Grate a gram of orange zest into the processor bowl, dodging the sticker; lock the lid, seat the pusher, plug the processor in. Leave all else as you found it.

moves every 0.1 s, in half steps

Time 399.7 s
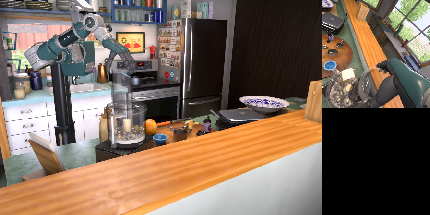C516 R454533524502600506597500474096t515486622i522604625m504597626r488597622l472597606e358522544

hold
hold
hold
hold
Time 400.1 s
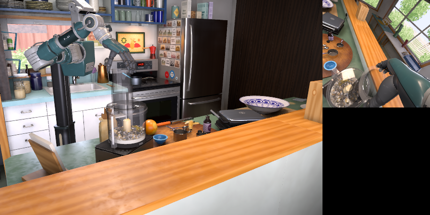C516 R454533524502600506597500474096t515486622i522604625m504597626r488597622l472597606e358522544

hold
hold
hold
hold
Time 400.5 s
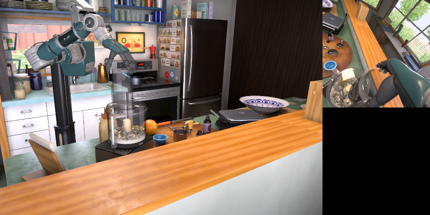C516 R454533524502600506597500474096t515486622i522604625m504597626r488597622l472597606e358522544

hold
hold
hold
hold
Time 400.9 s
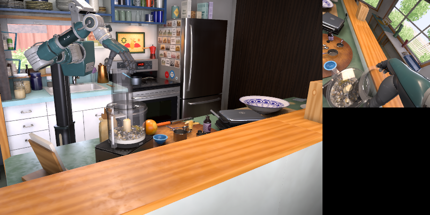C516 R454533524502600506597500474096t515486622i522604625m504597626r488597622l472597606e358522544

hold
hold
hold
hold
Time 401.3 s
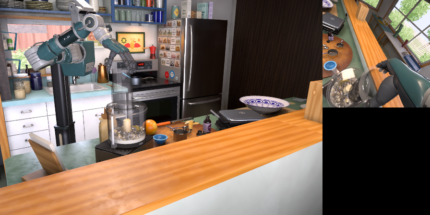C516 R454533524502600506597500474096t515486622i522604625m504597626r488597622l472597606e358522544

hold
hold
hold
hold
